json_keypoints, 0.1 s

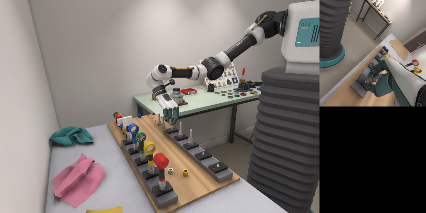R 476 -420 89, 1 1 -100, 14 99 1, 13, tips 15 30 124, 25 57 126, 6 60 125, -10 42 56, -22 41 51. Base. Camera 1096 114 459, -67 -66 -34, -69 72 -4
{"arm": {"points": [475.1, -421.5, 209.4, 473.4, -436.9, 89.2, 478.2, -403.8, 89.6], "thumb": [14.8, 29.8, 124.0], "index": [24.5, 56.8, 126.0], "middle": [6.1, 59.7, 125.0], "ring": [-10.4, 42.0, 56.1], "little": [-21.7, 41.3, 51.4]}, "base": [0.0, 0.0, 0.000]}

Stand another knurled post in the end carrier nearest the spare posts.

{"arm": {"points": [475.5, -418.1, 204.2, 474.6, -428.2, 84.2, 476.4, -408.2, 84.2], "thumb": [16.2, 42.9, 120.2], "index": [22.1, 48.6, 122.3], "middle": [5.8, 53.3, 122.2], "ring": [-10.6, 42.2, 55.7], "little": [-21.0, 40.6, 52.3]}}
